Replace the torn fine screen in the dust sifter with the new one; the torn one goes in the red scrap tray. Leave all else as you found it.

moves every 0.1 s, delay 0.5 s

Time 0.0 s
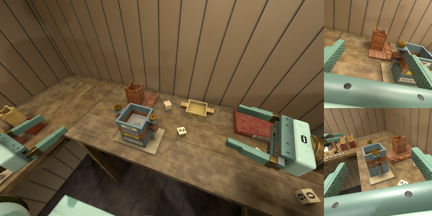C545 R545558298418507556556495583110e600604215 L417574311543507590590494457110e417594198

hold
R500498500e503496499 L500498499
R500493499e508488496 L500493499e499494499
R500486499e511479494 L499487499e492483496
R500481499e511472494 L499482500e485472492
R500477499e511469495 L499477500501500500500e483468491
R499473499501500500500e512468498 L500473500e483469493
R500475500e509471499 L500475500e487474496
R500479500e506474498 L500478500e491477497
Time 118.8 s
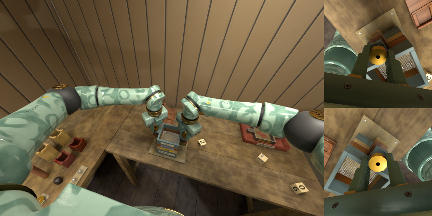C545 R529629332500600500542500409029e584556288 L494631342500600499593501537027e426560323

R499500499500465500500 L500499500500465500500
R500500499500444500500 L499500499500444500500
R500499499499441500500 L500500499500440500500
R500499500499440500500 L500500500500440500500
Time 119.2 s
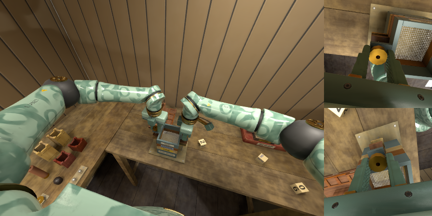C545 R529629332500600500455500411029e584561286 L494631342500600499587499451027e426554325

R500499500500440501500 L500500500500441500500
R500499499500441501500 L500500499500441500500
R501499499500440500500 L500500499500440500500
R500500499500440500500 L500500499500440500500
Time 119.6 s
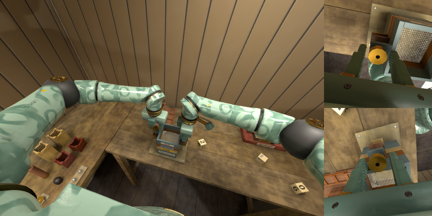C545 R529629332500600500481500402040e584559286 L494630342500600499597500476040e426556324

R500499500500441500500 L499500499499441500500
R500499500500440500500 L499500499499441500500
R500499500500448500483 L500500499500448501483
R500500499500491500500 L500500499500490501500
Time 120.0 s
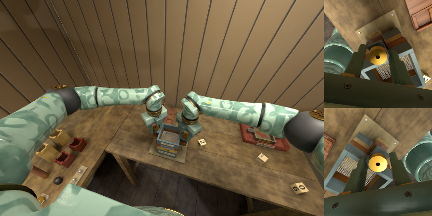C545 R529629332500600500565500424040e584554288 L494630342500600499579500561040e425562322

R500499499500535500500 L500499500500535500500
R500500499500556500500 L500499500500556500500
R500500499500560500500 L501499500500560500495
R500500499500561500500 L501499499500560500500
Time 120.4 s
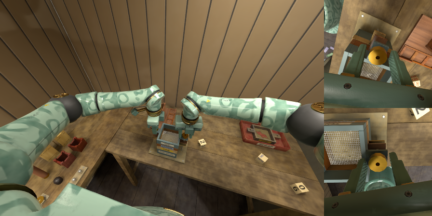C545 R529629332500600500600500504040e582549289 L494631342501600499502501600040e425568320

R500500499500560500500 L501499499500560499500
R500500499500560500500 L500499499500560499500
R500500499500560500500 L500499499501560500500
R500500499500560500500 L500499499501560500500
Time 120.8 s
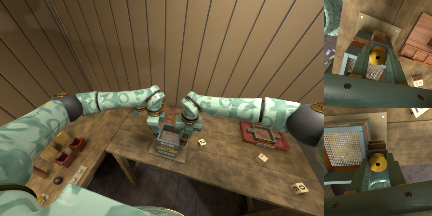C545 R529629332500600500597500477029e583550289 L494631342500600499528501596027e425566321

R500500499500560500500 L500499499501560500500
R500500499500559500500 L500498499500559499500
R499500499500555500500 L500498499500555499500
R499500499500535500500 L500498499500534500500
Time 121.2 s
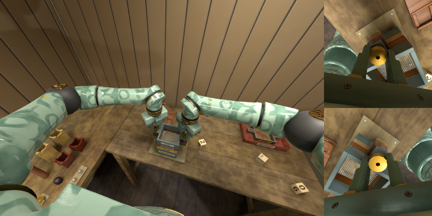C545 R529629332500600500542500409029e583555288 L494631342500600498593501537027e426560323

L500498499500512500500
hold
hold
hold
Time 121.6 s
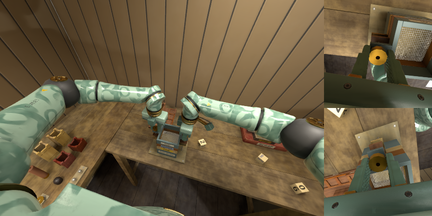C545 R529629332500600500455500411029e584560286 L494631342500600499587500450027e427554325

hold
hold
L499497498
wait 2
R499500499500475500512 L500497498500476500513
R500500499500450500500 L500497498500451500500
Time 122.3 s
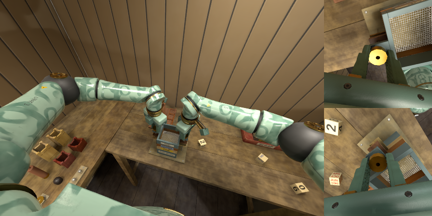C545 R529629332500600499430500429028e583562286 L494631342500600499568499427027e427552325

R500499499500441501500 L499498499500441500500
R500499499500441501500 L499500500500440500500
R501500500500441500500 L500500500500440500500
R501499500500441500500 L500500499500441500500
R500499500500440500500 L499500499500441500500
